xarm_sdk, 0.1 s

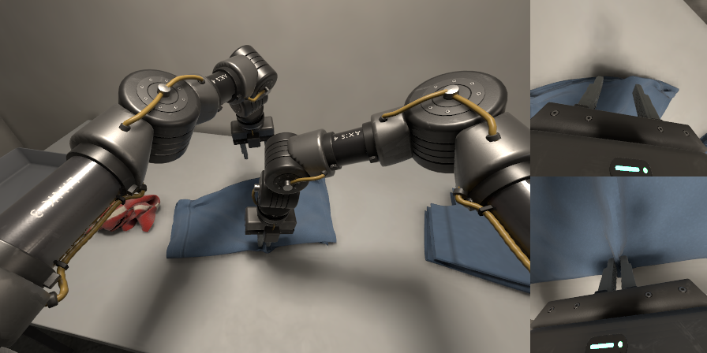R 504 42 22, 9 14 -99, 19 -97 -12, 9. L 740 86 122, 26 -5 -97, 16 -98 10, 54. Base. Head 5 42. Camera 134 7 577, 74 6 -67, 9 -100 0
right.set_servo_cartesian([503.6, 41.7, 21.7, -172.8, -6.4, 10.3])
right.set_gripper_position(72)
left.set_servo_cartesian([739.7, 85.6, 121.7, 174.2, -14.0, 10.8])
left.set_gripper_position(414)
base.move(0.0, 0.0, 0.0)
head.move(5.0, 41.9)

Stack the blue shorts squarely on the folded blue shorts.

right.set_servo_cartesian([503.6, 41.9, 21.1, -172.8, -6.3, 10.3])
right.set_gripper_position(44)
left.set_servo_cartesian([728.7, 71.7, 95.5, 175.1, -16.0, 9.4])
head.move(4.8, 42.1)
